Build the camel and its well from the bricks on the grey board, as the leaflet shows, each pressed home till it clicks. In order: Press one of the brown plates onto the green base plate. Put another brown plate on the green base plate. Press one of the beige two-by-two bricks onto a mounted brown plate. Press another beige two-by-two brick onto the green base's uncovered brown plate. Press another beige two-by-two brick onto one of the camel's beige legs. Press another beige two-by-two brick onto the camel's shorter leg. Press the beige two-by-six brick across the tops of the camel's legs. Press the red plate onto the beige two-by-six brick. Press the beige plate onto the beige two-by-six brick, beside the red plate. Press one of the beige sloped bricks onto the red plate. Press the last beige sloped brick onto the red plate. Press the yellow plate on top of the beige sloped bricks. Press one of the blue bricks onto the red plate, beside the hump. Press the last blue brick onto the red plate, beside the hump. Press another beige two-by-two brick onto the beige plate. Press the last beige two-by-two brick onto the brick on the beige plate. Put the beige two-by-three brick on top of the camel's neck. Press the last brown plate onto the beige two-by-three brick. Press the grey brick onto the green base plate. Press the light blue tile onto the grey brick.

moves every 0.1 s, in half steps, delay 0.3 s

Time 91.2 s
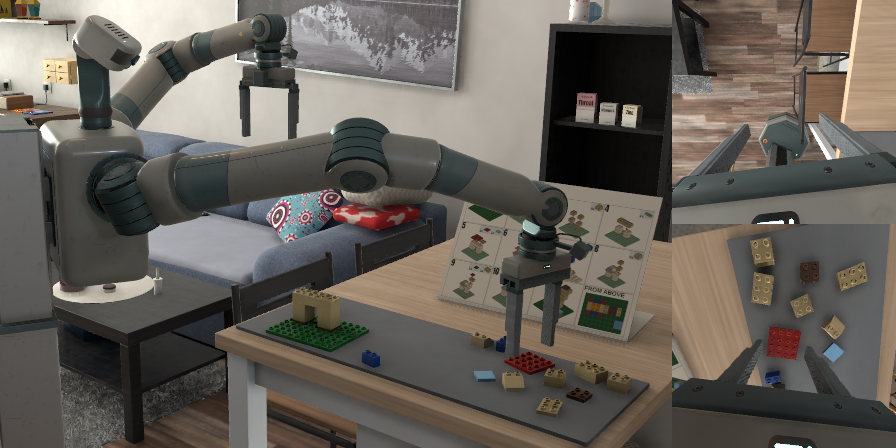C515 R589653615500600500417500445078e509561598 L461587791500600500586500449128e390544833

R498538502e514498551
R500542502e517498563
R500532500e514498557
Re510502540
R498506498
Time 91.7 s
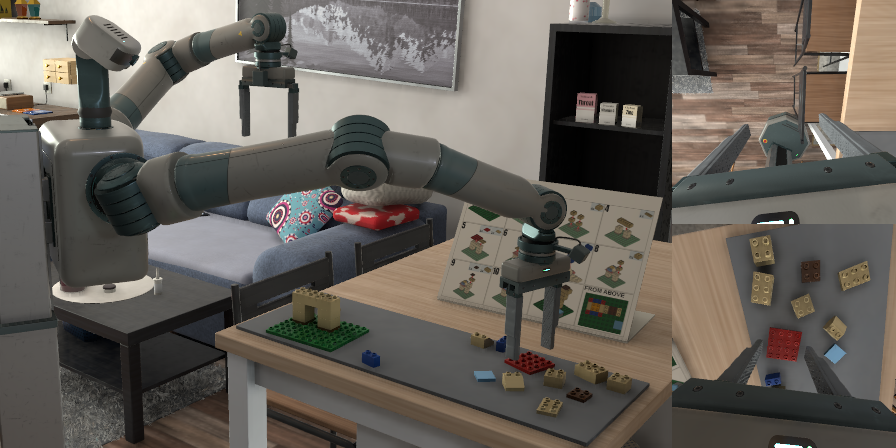C515 R589656616500600500417500445078e510560601 L461587791500600500586500449128e390544833

hold
hold
hold
hold
R498498500500500500460
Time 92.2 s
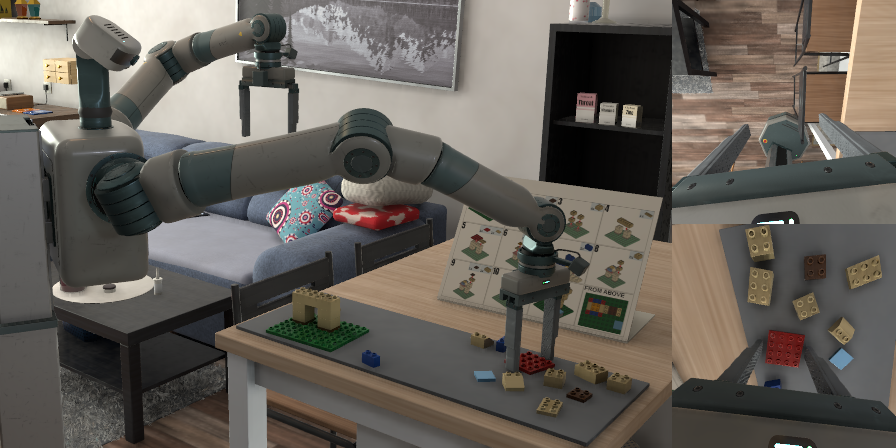C515 R590660616500600500417500445078e511559607 L460587791500600500586500449128e390544833

R496498500500500500460
R496498500500500500460
R496496500500500500490
R494484500500498500490
R490464504500494500490e492486490
R470442511500492500500e481460471
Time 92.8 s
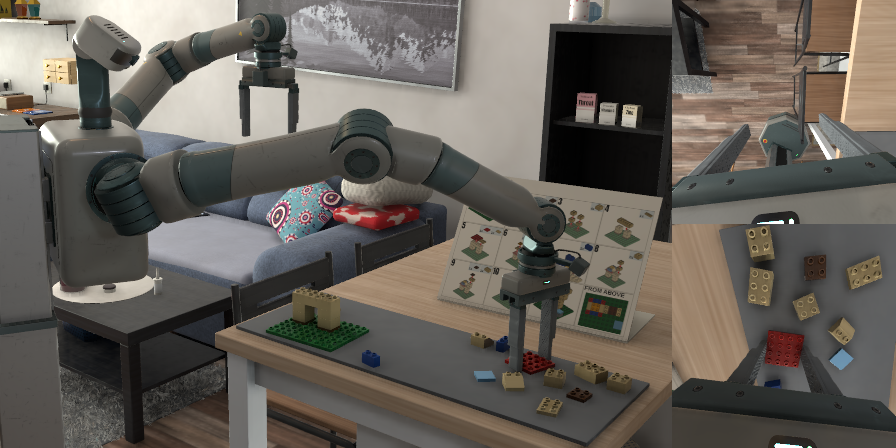C515 R590660615500600500417500445063e511559608 L461587791500600500586500449128e390544833

R441428523500490500500e466434454
R412430536500490500500e453420442
R388444549500490500500e447422438
R373460556500490500500e447436436
R365470560500488502500e448444444
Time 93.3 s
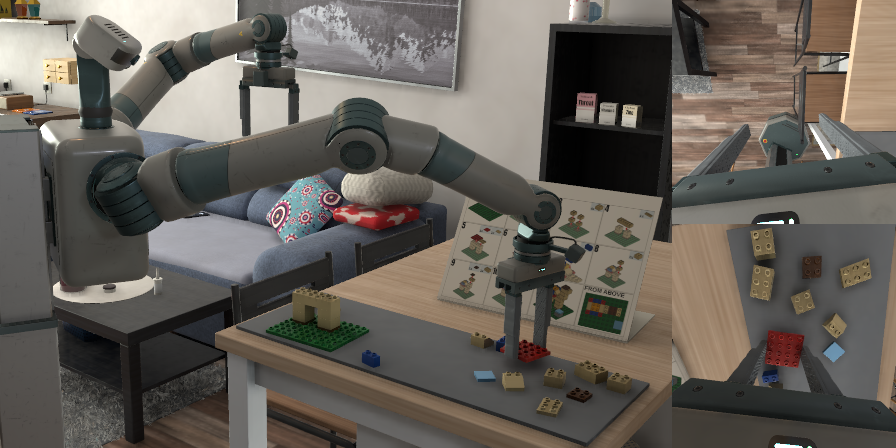C515 R586653617500600500419500442063e508552603 L461587791500600500586500449128e390544833

R363476560500488502500e454460444
R363478560500488502500e458462458
R363478560502490502500e461462468
R363478560502490502500e465470470
R361478558500490502500e469472479
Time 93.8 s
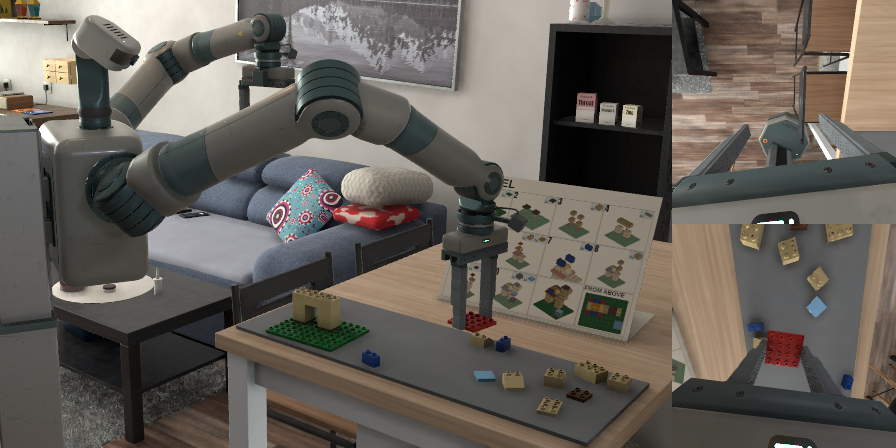C515 R562645628501600500424500435063e496537590 L460587791500600500586500449128e390544833

R361480558500490502500e473474487
R361480558500490502500e480484489
R363480560500490502500e484482497
R363480560500490502500e490488500
R363480558500490502500e496488508
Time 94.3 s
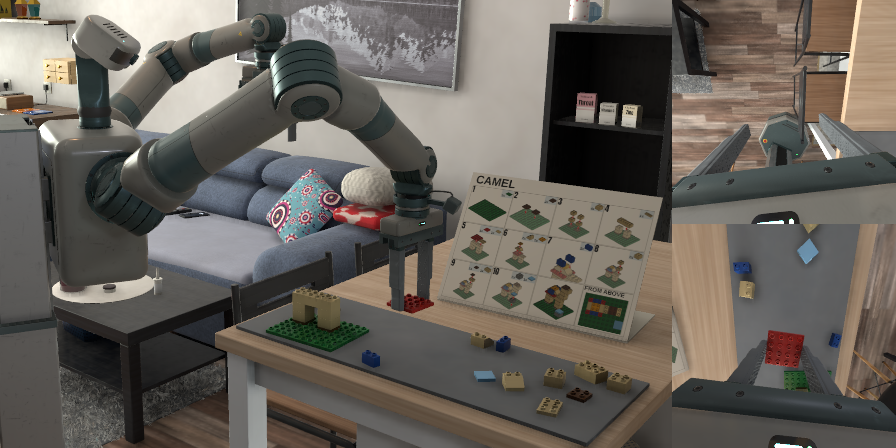C515 R534640641501600500429501430063e487530583 L460587791500600500586500449128e391544833

R365482558500490504500e505496512
R369486556500488504500e513502519
R384500549502488504500e525516521
R408516538502490502500e531522525
R439526525502492502500e531522525
